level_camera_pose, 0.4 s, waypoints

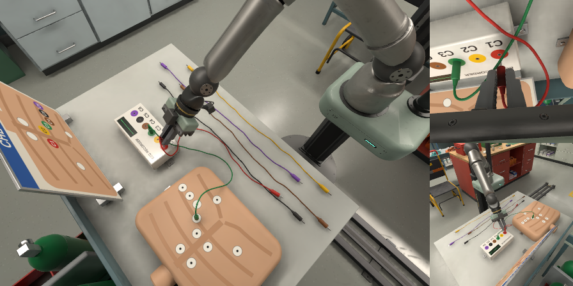R -138 648 343, -54 77 -35, 53 -1 -85, 11. Camera 741, 2 89 45, 100 -2 0
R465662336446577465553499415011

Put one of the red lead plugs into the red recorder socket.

R465666336446576464553498415000
